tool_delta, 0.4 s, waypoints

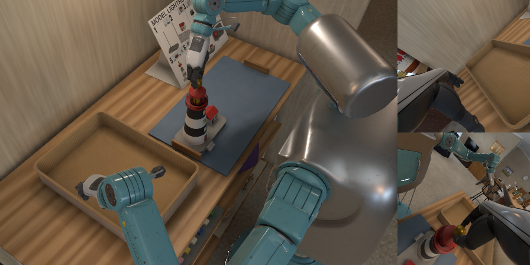R 24 689 778, 2 100 0, -38 1 -92, 11, tips 16 29 124, 15 66 125, 6 44 63. L -183 728 381, 0 100 0, 84 0 -54, 96, tips 15 12 123, 21 -106 124, 4 -106 125. Base. Camera 975, 3 77 64, 100 -4 0

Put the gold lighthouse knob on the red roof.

R500500505500500500489t501508498i501493498m500500500 L500500500 B500500500
